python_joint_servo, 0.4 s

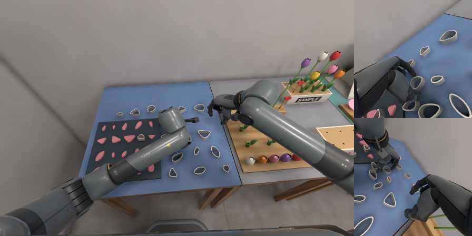R joints 14 57 -28 126 47 -64 19, 516 -180 113, -1 1 -100, 84 54 0, 26, tips 17 17 123, 26 75 125, 6 44 75, -13 40 66. L joints 25 17 -54 98 -6 -88 75, 538 17 23, 0 0 -100, -97 -26 0, 27, tips 17 -17 124, 26 -76 125, 6 -44 74, -13 -40 66. Torso joints 670. Base. Head -2 52. Camera 125 -2 617, 61 -2 -79, -3 -100 0
right.servo_j([0.246, 1.001, -0.493, 2.206, 0.823, -1.114, 0.330])
right.gripper.move(0.026)
right.move_thumb(0.017, 0.017, 0.123)
right.move_index(0.026, 0.075, 0.125)
right.move_middle(0.006, 0.044, 0.075)
right.move_ring(-0.013, 0.040, 0.066)
left.servo_j([0.435, 0.292, -0.940, 1.711, -0.106, -1.536, 1.310])
left.gripper.move(0.027)
left.move_thumb(0.017, -0.017, 0.124)
left.move_index(0.026, -0.076, 0.125)
left.move_middle(0.006, -0.044, 0.074)
left.move_ring(-0.013, -0.040, 0.066)
torso.move(0.670)
base.move(0.000, 0.000, 0.000)
head.move(-0.030, 0.909)

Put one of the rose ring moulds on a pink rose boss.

right.gripper.move(0.030)
right.move_thumb(0.017, 0.014, 0.123)
right.move_index(0.026, 0.078, 0.125)
right.move_ring(-0.013, 0.040, 0.067)
left.servo_j([0.435, 0.292, -0.939, 1.712, -0.107, -1.536, 1.310])
left.gripper.move(0.018)
left.move_thumb(0.017, -0.023, 0.124)
left.move_index(0.025, -0.071, 0.125)
left.move_middle(0.006, -0.044, 0.075)
left.move_ring(-0.013, -0.040, 0.067)
head.move(-0.033, 0.908)
